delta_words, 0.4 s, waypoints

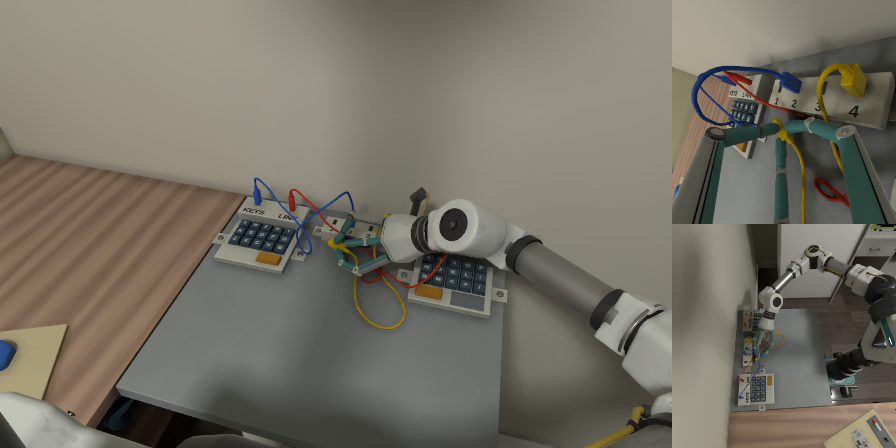R 1 643 655, -63 60 49, 47 80 -38, 12, tips 0 -13 200, 11 0 197, -12 2 198. Base. Camera 673, -1 67 75, 100 2 0

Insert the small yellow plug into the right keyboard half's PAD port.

R right 16 up 56 near 30 tipnear 16 cw 13 tipleft 10 close 11t500499500i482498494m518496494
